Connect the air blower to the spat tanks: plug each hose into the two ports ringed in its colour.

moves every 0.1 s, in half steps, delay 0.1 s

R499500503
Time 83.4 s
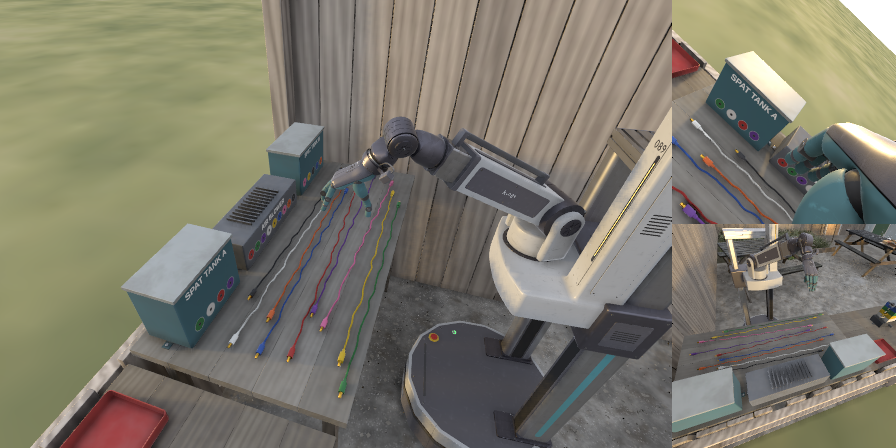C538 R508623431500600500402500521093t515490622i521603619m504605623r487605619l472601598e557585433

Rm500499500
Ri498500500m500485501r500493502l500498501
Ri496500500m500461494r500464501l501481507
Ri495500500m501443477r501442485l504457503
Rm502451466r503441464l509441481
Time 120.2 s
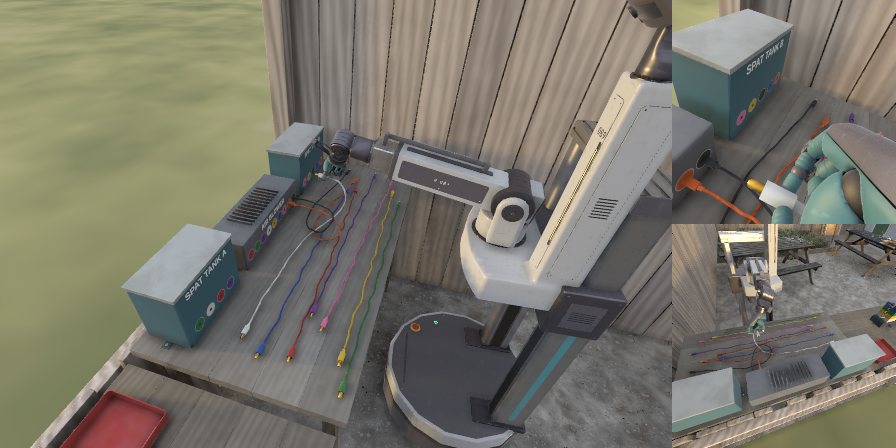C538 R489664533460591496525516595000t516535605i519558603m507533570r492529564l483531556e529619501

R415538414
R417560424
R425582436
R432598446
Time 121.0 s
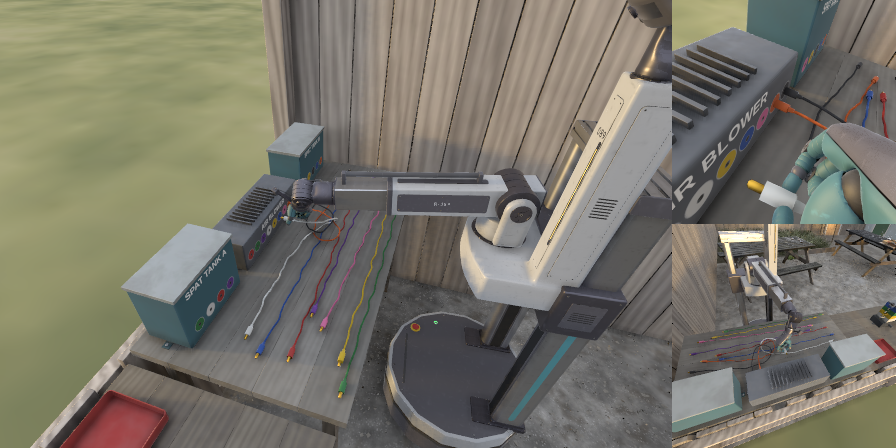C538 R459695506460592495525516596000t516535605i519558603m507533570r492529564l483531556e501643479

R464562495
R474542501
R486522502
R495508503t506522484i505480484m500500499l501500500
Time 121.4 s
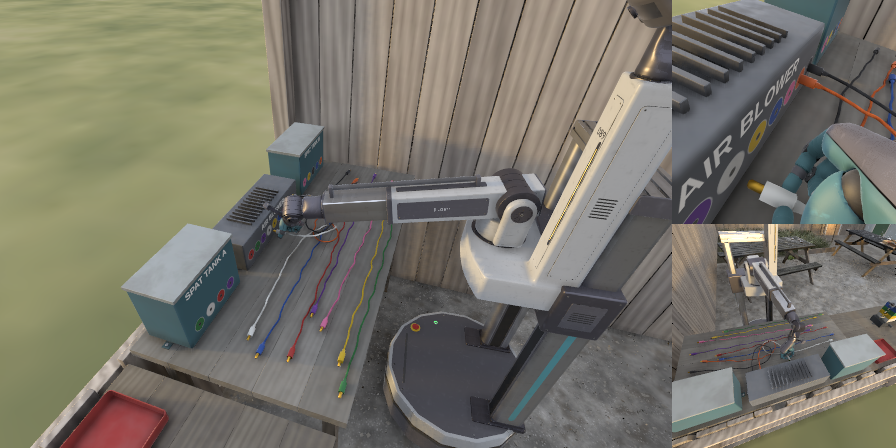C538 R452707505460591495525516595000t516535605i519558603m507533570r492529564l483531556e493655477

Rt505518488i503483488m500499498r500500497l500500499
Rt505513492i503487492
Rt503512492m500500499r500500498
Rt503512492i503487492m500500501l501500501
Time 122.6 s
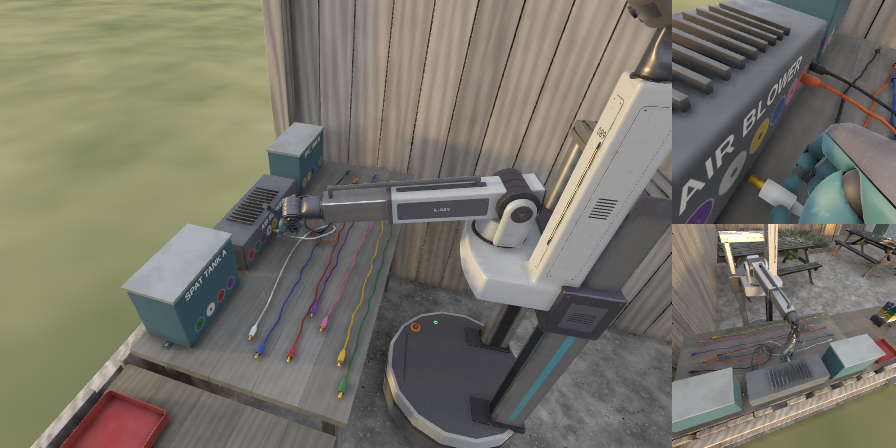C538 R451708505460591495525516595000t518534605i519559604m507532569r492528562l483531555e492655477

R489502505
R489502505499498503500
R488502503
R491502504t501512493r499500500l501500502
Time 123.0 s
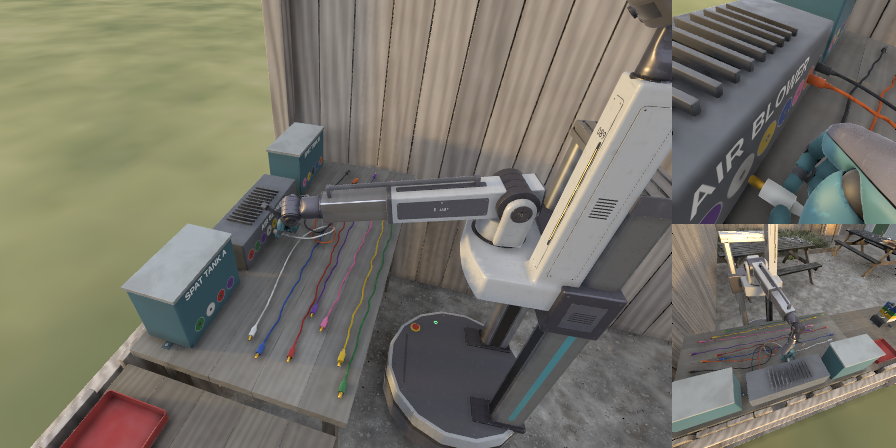C538 R449708506459591494523517596000t518534605i519559604m507532569r492528562l483531555e491656478

R491500504
R489500505
R489500505
R490500507
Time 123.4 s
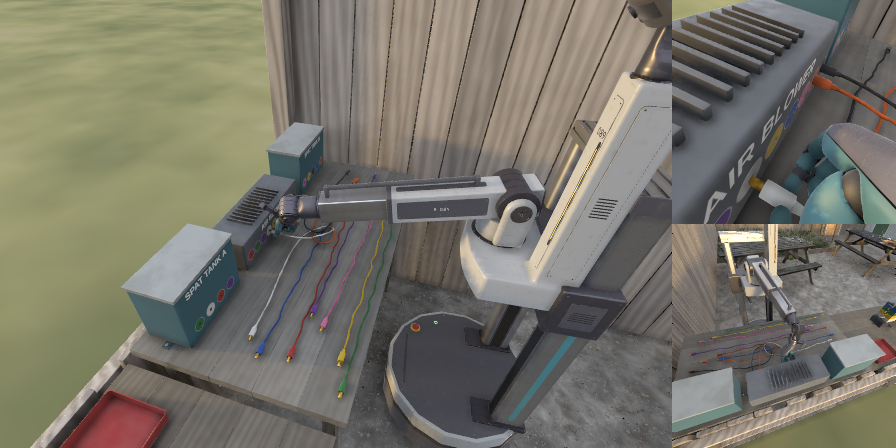C538 R447708507459591494523517596000t517534605i519559604m507532569r492528564l483531556e489656479

R492500506
R493502503t502514492i503485490m500501501l500500501
R495502503t503517490i504483488
Rt504519487i505481485
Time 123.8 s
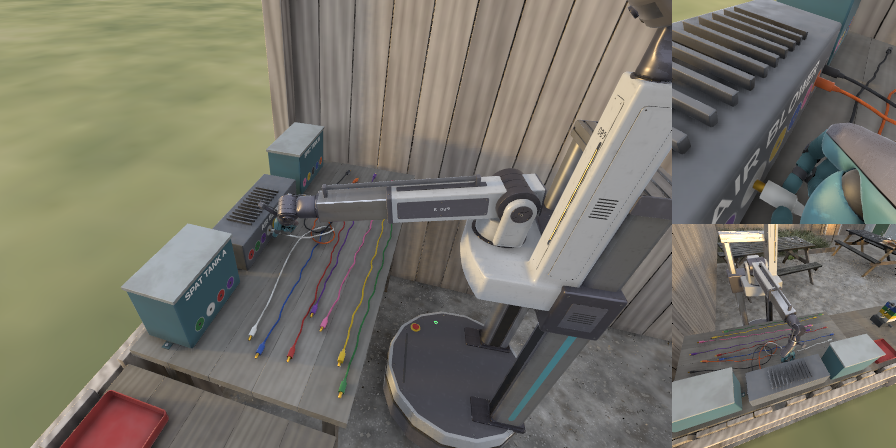C538 R446708507459591494523517596000t516534605i519559604m507532570r492528564l483531556e488656480

Rt505522485i505479483
R492500502t505525482i506477480
R483500501501502497500t505526482i506477480
R477500502501504497500
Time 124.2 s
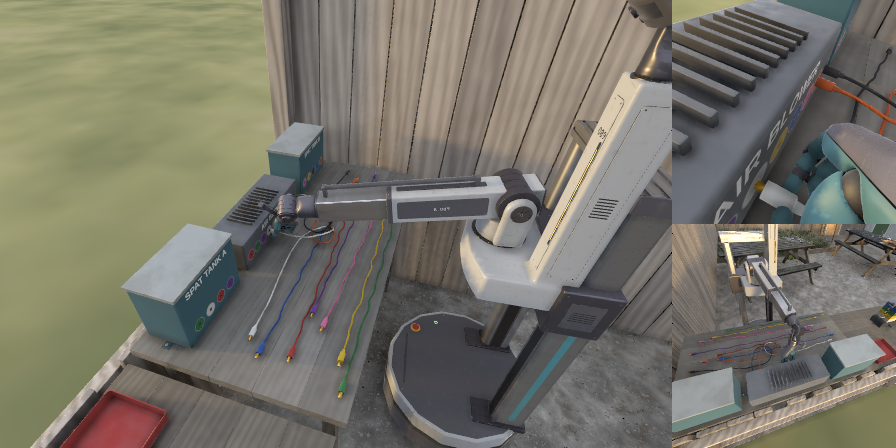C538 R446708507459591494524517596000t516535605i519558603m507533570r492528564l482531556e488656480

R473500499
R471502500
R475504499500500500500t506526480i506478482
R479502497
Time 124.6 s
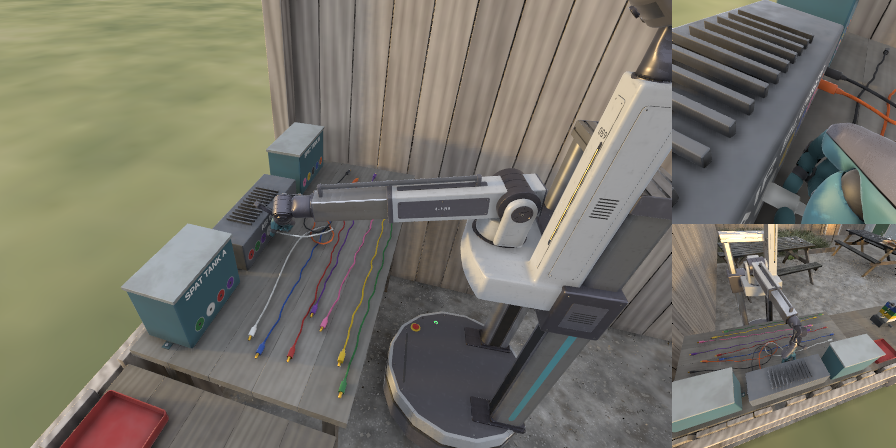C538 R444708508459591495526517595000t514535605i519558603m507533570r492528564l482531556e484656480

R479502499
R483502501
R489502501
R496502500
hold
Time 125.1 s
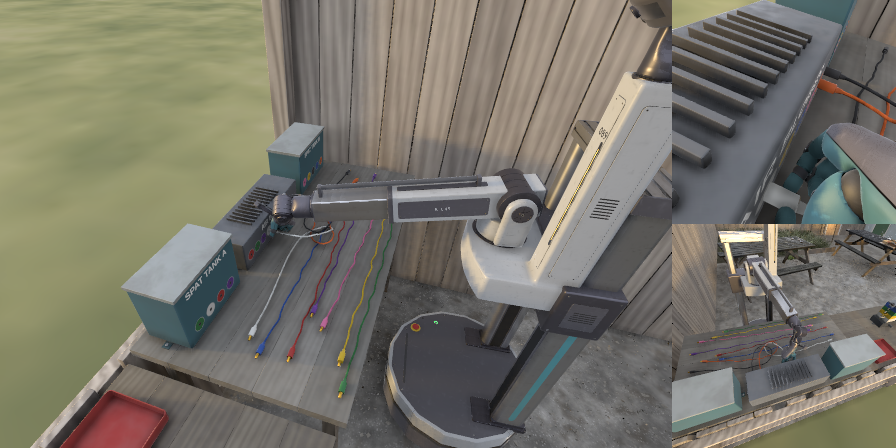C538 R444708508459591496527517595000t514536605i519559603m507533570r492528564l482531556e484656480

hold
R496500500t506524484i505479484
R498500501t502512493i502489494
R498498501t500500499i500501500r500500501l501500500
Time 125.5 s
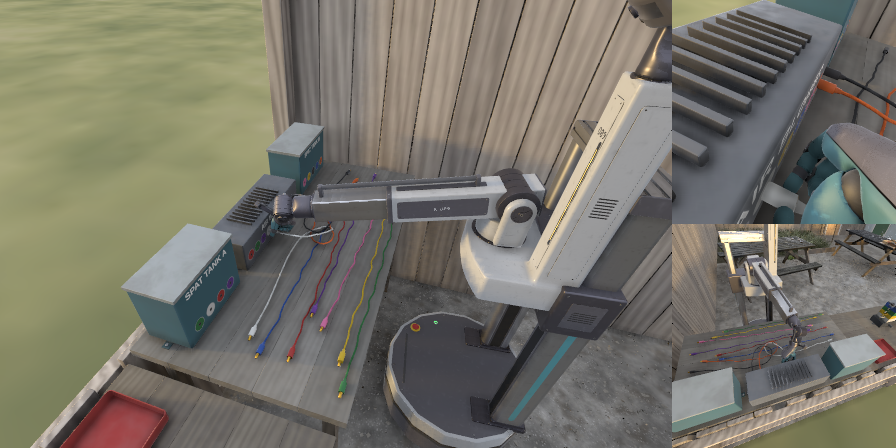C538 R444708508459591495526517595000t515535605i519559603m507533570r492528564l482531556e484656480

R498498501t500499500r500500501l501500500
R502496499t500499499r500500499l499500500
R506490499t500499499i500500499r500500499l499500500
R514480498t500498500
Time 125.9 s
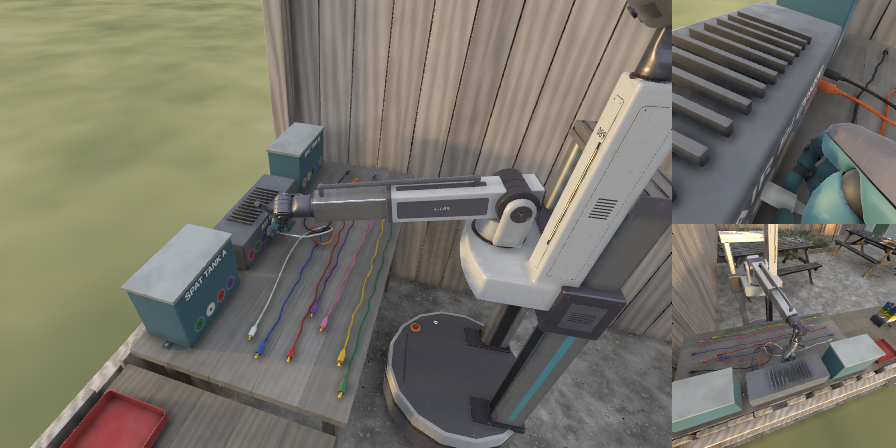C538 R444707508459591495526516595000t515534606i519562604m507533570r492528564l482531556e485655479

R522468494t500494501i499504501m500500503r500500502l501500502
R531454492t502493501i499506502m500502505r500499505l501500504
R540444490i499506502m500502507r500501509l501501507
R543442488t502499498m499502511l500501510
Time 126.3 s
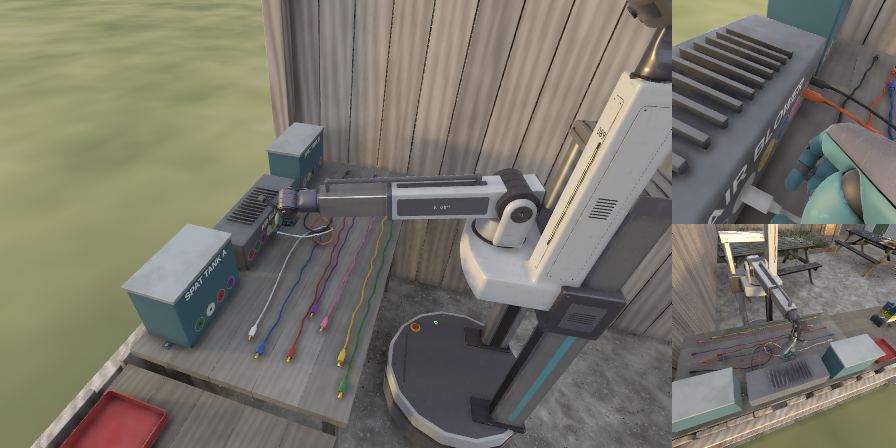C538 R450699506459591495526516595008t516527606i518566604m507534574r492528567l482531559e489650478

R543446488t501500498r499502507l500501507
R535458490m500501504r499502505l500501504
R525470492m500501503l500501502
R512486497m500501503r500501502l500501502
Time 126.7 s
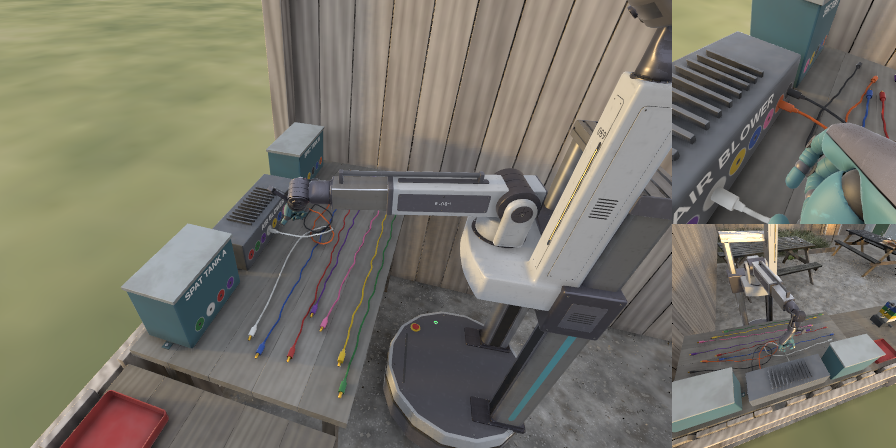C538 R458689504459591495526517595010t517527604i518568605m506535583r491530576l482532567e498640476

Rm500501503l500501502
Rm500501502
Rl500500501
Rl500500501 B500501500
B500507500
R500500500l500500501 B499519500
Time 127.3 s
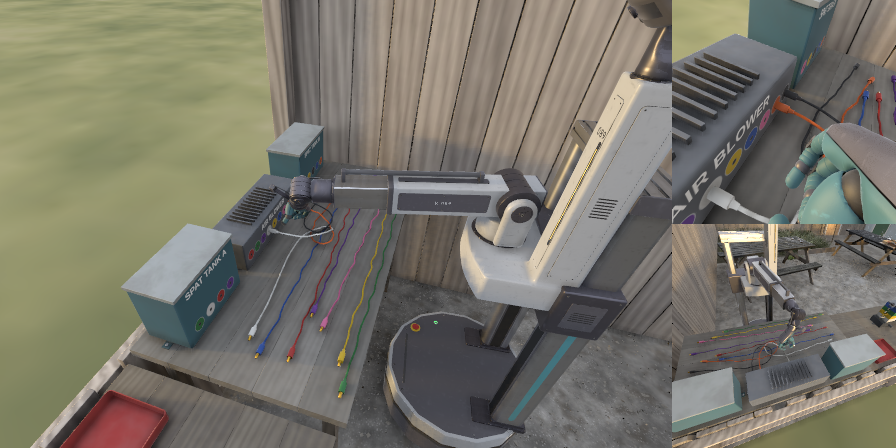C538 R459688503459591495526517595011t517527604i518568605m506536586r491531578l482533569e500639475

B499532500
B499544500
Rl500500501 B499552500
B499557500
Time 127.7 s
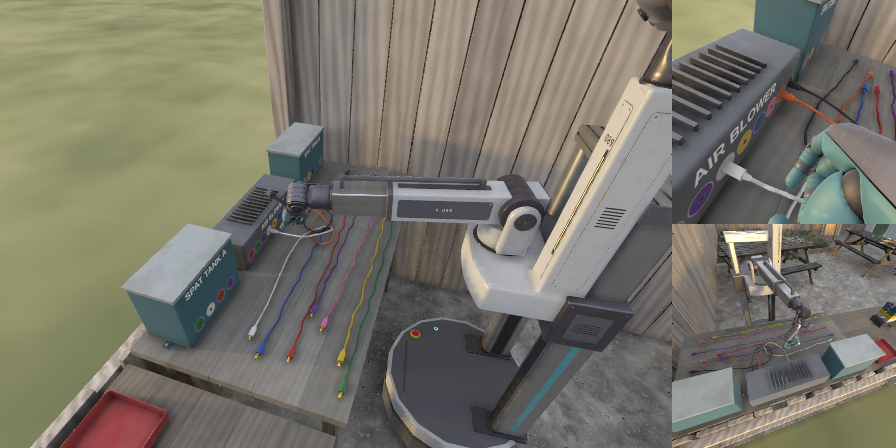C538 R458688494459591495526517595011t517527604i518568605m506536586r491531578l482532570e498639463

B499558500
B500556500
B500550500
B499541500
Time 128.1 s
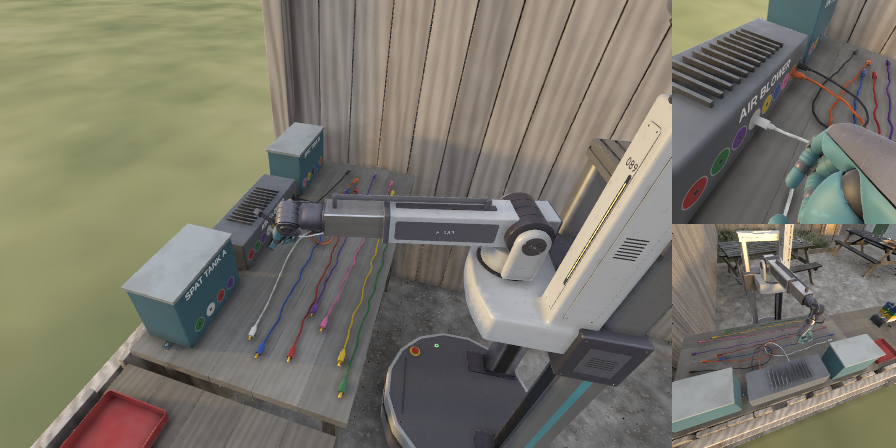C538 R452688468459591495526516595011t517527604i518568605m506536586r491531578l482532570e493639440

B499529500
B500516500
hold
hold
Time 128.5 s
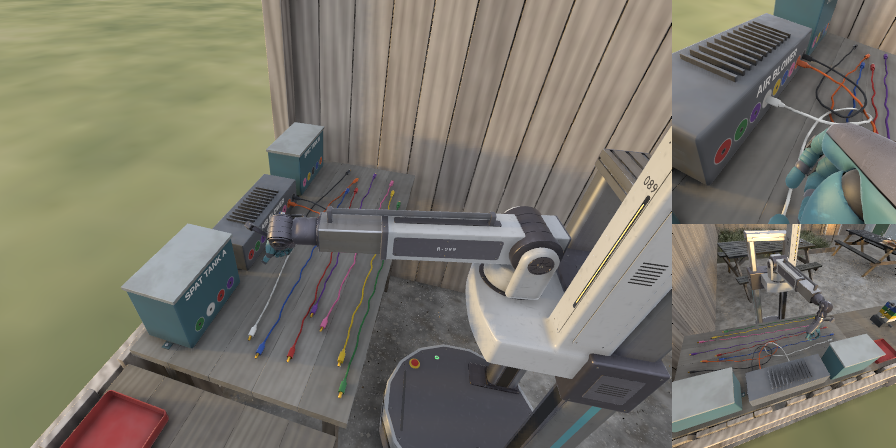C538 R450688454459591495526516595011t517527604i518568605m506536586r491531578l482532570e491639427

hold
hold
hold
hold
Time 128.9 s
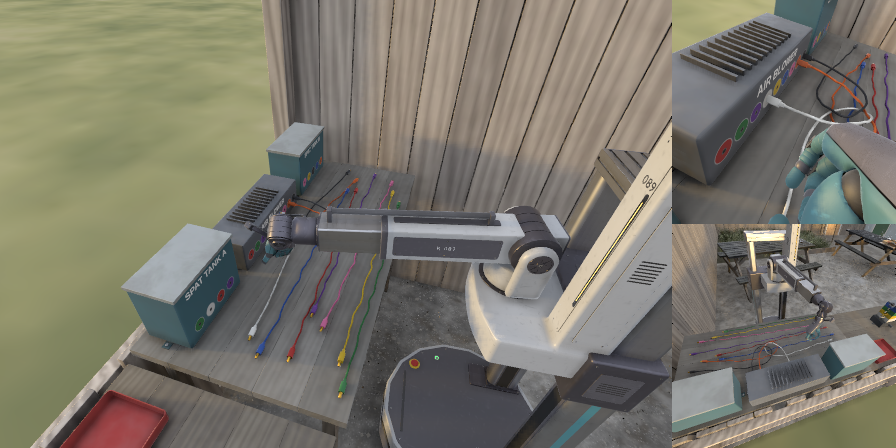C538 R450688455459591495526517595011t517527604i518568605m506536586r491531578l482532570e490639427

hold
R497488495500496500500
R498478486500488500500
R496484473502474499500
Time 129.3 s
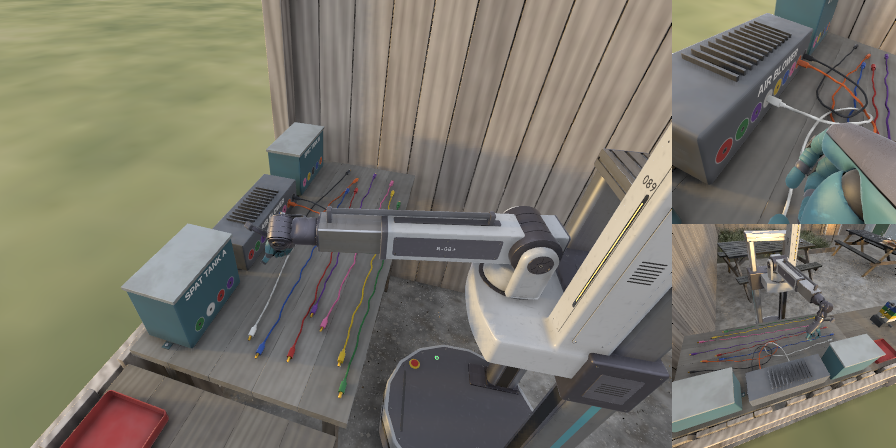C538 R449687454459591495525516595011t517527604i518568605m506536586r491531578l482532570e491638427

R496500464503462501500
R493512457503452501500
R494520454503446501500
R493524457503442501500
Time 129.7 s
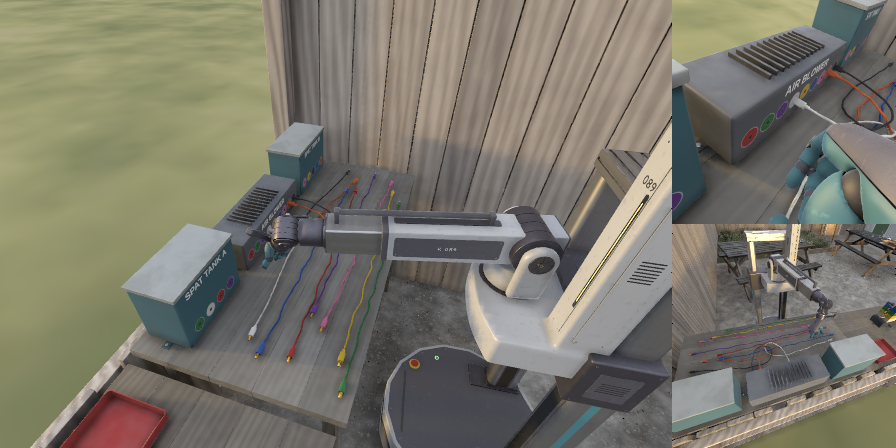C538 R449686447462591486500515599011t517527604i518568605m506536586r491531578l482532570e496638424

R494524459502440504500
R495522461502442504500
R495522461502442504500
R493522461502442504500
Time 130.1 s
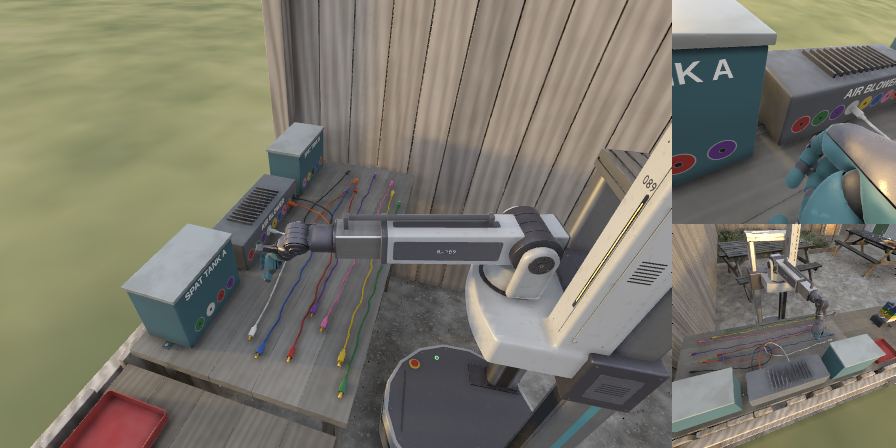C538 R448691437469591474460512591011t517527604i518568605m506536586r491531578l482532570e502642424

R493522461502442504500
R492524460501442502500
R491524458499440503500
R492526460500442504500
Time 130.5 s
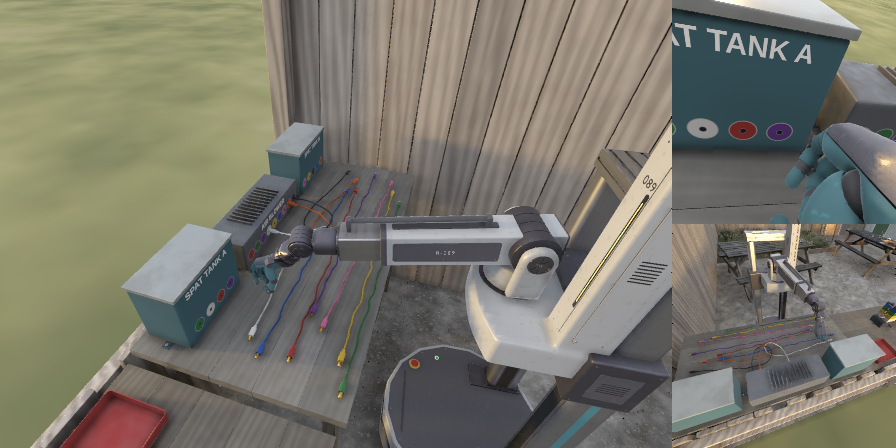C538 R447696427481592465426510566011t517527604i518568605m506536586r491531578l482532570e503647427

R492528460500442504500
R493530461499448503500
R494530468499458503500
R494530474498472501500
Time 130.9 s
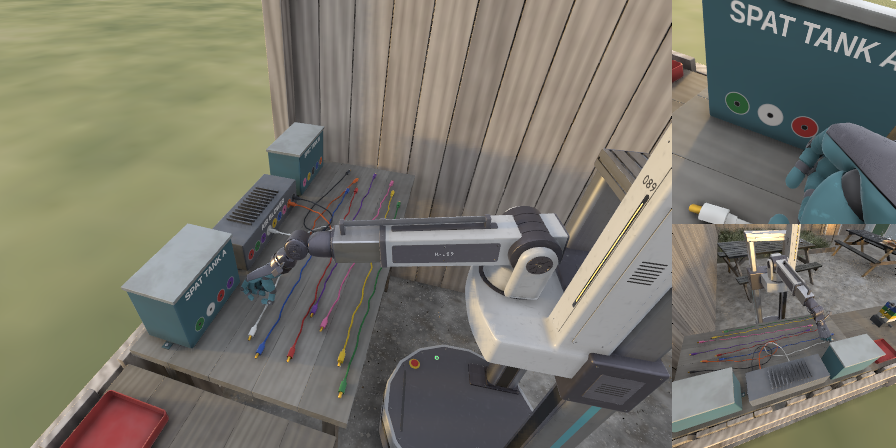C538 R445702418494592460405507531011t517527604i518568605m506536586r491531578l482532570e500652430

R495528480498484501500
R497516488
hold
hold
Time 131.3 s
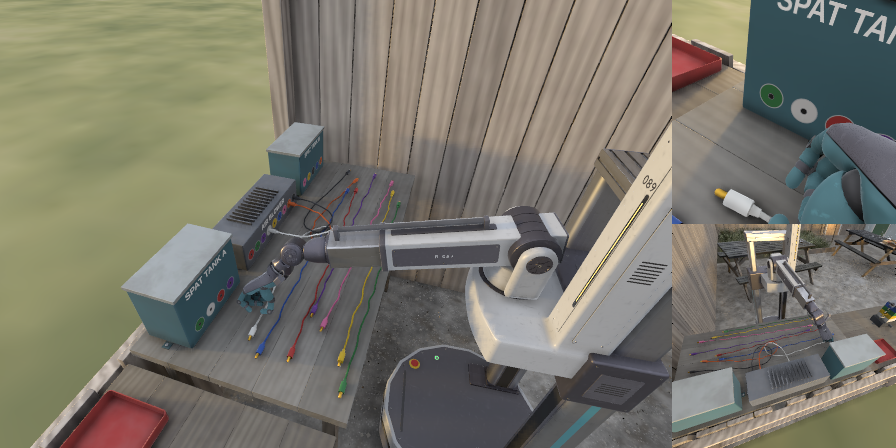C538 R445707414499591459402507517011t517527604i518568605m506536586r491531578l482532570e497657429

hold
R498508490499498498500
R495516476
R491528467500498500500
R491538467500498500500
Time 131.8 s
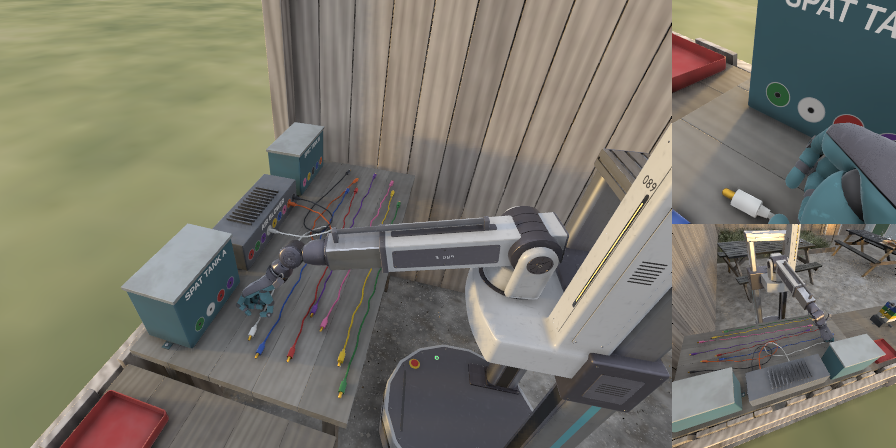C538 R444708411500591459402507516011t517527604i518568605m506536586r491531578l482532570e496658428

R493540477
R497536488
R500526496
R499518498
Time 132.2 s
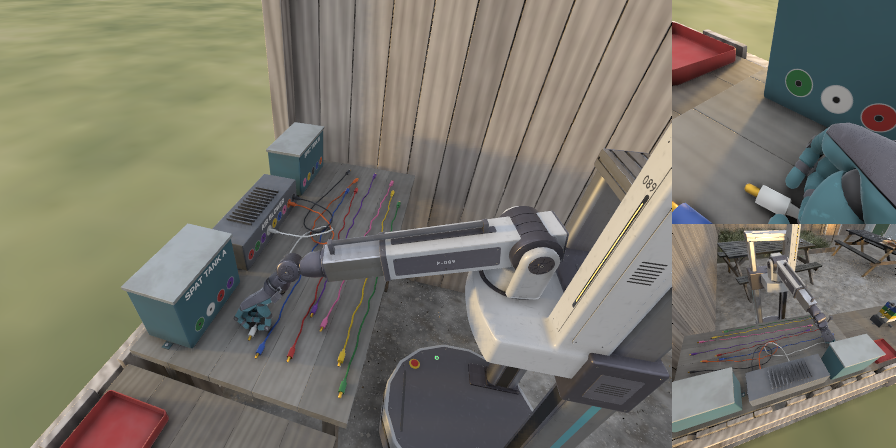C538 R443716406500591459401507516011t517527604i518568605m506536586r491531578l482532570e495665423

R500510500
hold
hold
hold
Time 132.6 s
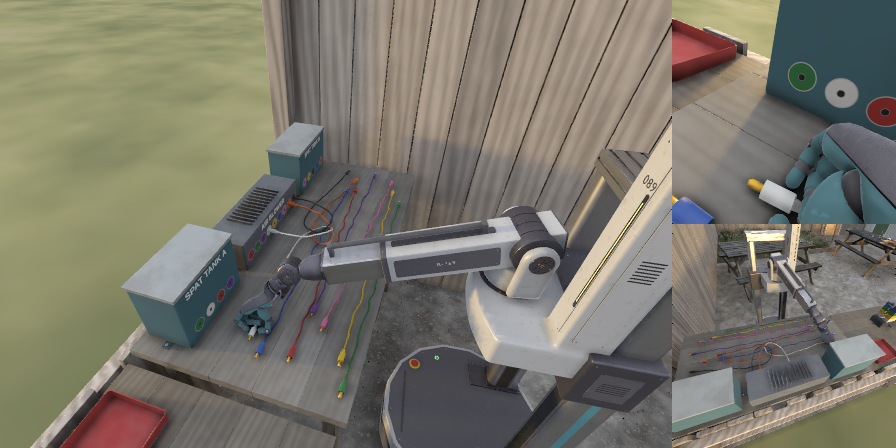C538 R443718405500591459401507516010t517527604i518568604m506536586r491531578l482532570e495667423

Rt500501500
Rt500504500i500497501
Rt500505500
Ri500496501
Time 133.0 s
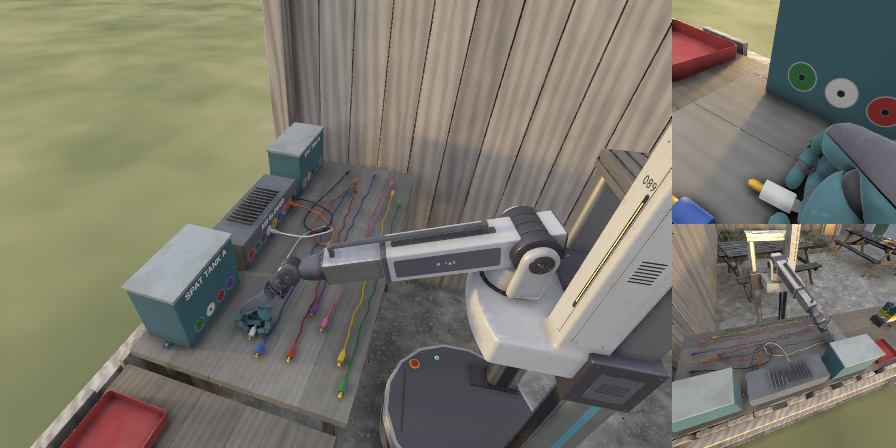C538 R443718405500591459401507516007t517529604i518566604m506536586r491531578l482532570e495667423

Rt500503500i500496500
Ri500496500
Rt500502500i500496500
Ri500500501
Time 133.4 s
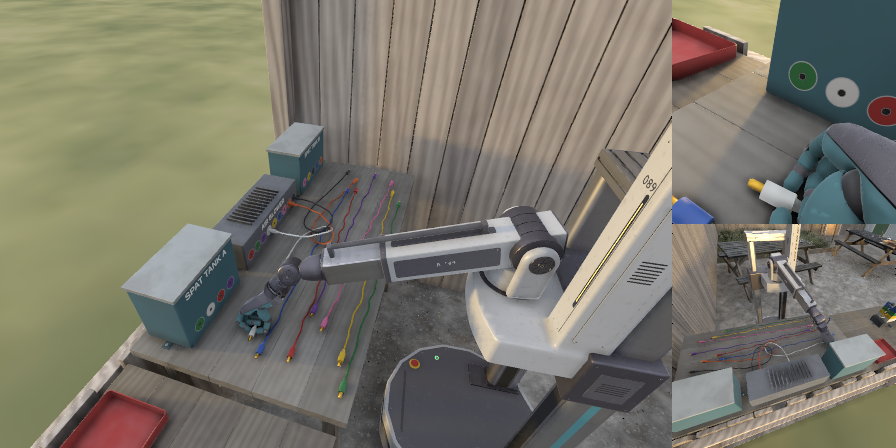C538 R443718405500591459401507516001t517533604i518561604m506536586r491531578l482532570e495667423

Rt502510495i502491495m500499498r500500497l501500499
Rt503519488i504482488m500498496r500499496l501499496
Rt503523484i505478483m500498496r500499496l502499496
R499492503500502500500t503518489i504483488m500498496r500499496l502500496
